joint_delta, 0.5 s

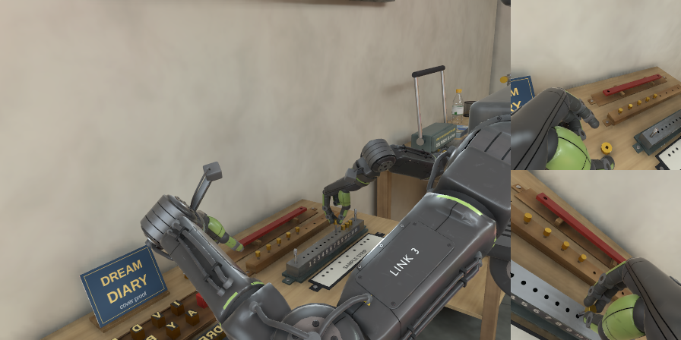R joints 47 29 -60 118 21 -95 64, 467 -80 84, 4 0 -100, 100 1 4, 3, tips 15 38 124, 24 56 125, 6 57 125, -10 43 56, -22 42 51. L joints 23 63 -11 94 107 -67 8, 469 304 183, -16 -69 -70, -97 23 0, 24, tips 15 -19 124, 15 -75 125, 6 -43 75, -10 -40 66, -21 -39 60. Torso joints 430. Base. Camera -66 756 538, 67 -68 -29, -73 -68 -8

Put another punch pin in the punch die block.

R489502494493488515501497t501510497i499494498m500494498r500500500l501499501 L500500500500500500500501t500501500i500500500m500500500r499500500l500500500
